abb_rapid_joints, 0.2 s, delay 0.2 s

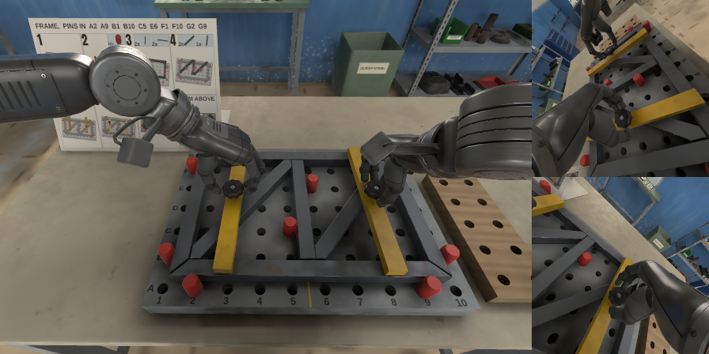R joints 138 57 -119 136 73 -69 78, 417 -192 107, 0 0 -100, 100 6 0, 40, tips 15 19 124, 24 74 125, 7 74 125, -10 40 66, -21 39 59. L joints 121 42 -107 112 118 -48 -21, 420 58 105, 0 1 -100, -14 99 1, 39, tips 15 -20 124, 24 -74 125, 6 -74 125, -10 -40 66, -21 -39 59. Torso joints 209. Base. Head 0 41. Camera 140 0 442, 67 0 -74, 0 -100 0
T_ROB_R: MoveAbsJ [137.7,57.0,-119.1,135.5,72.6,-68.9,78.2], vmax, fine, tool0;
T_ROB_R: g_MoveTo 39.6;
T_ROB_R: Set_thumb [14.6,19.3,124.3];
T_ROB_R: Set_index [24.2,74.1,125.0];
T_ROB_R: Set_middle [6.6,73.7,124.8];
T_ROB_R: Set_ring [-9.7,40.4,65.6];
T_ROB_R: Set_little [-21.0,39.0,59.4];
T_ROB_L: MoveAbsJ [121.5,42.5,-107.1,112.5,118.5,-48.2,-20.7], vmax, fine, tool0;
T_ROB_L: g_MoveTo 38.9;
T_ROB_L: Set_thumb [14.7,-19.8,124.1];
T_ROB_L: Set_index [24.0,-73.5,125.2];
T_ROB_L: Set_middle [6.4,-73.9,125.0];
T_ROB_L: Set_ring [-9.8,-40.3,66.1];
T_ROB_L: Set_little [-21.4,-39.1,59.4];
Set_torso [208.7];
Set_base [0.0,0.0,0.0];
Set_head [0.0,40.6];

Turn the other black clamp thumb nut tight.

T_ROB_R: MoveAbsJ [134.0,66.3,-117.0,128.7,89.9,-52.9,26.8], vmax, fine, tool0;
T_ROB_R: g_MoveTo 39.8;
T_ROB_R: Set_thumb [14.0,18.9,124.3];
T_ROB_R: Set_index [24.2,73.3,125.0];
T_ROB_R: Set_ring [-9.7,40.6,65.6];
T_ROB_R: Set_little [-20.9,39.7,58.6];
T_ROB_L: MoveAbsJ [137.1,38.6,-121.7,124.5,88.8,-38.9,40.4], vmax, fine, tool0;
T_ROB_L: g_MoveTo 39.3;
T_ROB_L: Set_thumb [14.6,-19.9,124.1];
T_ROB_L: Set_index [24.0,-72.8,125.1];
T_ROB_L: Set_middle [6.4,-73.7,125.0];
T_ROB_L: Set_ring [-9.8,-40.4,65.5];
T_ROB_L: Set_little [-21.6,-39.0,59.9];
Set_base [-0.1,0.1,0.0];
Set_head [0.1,40.6];
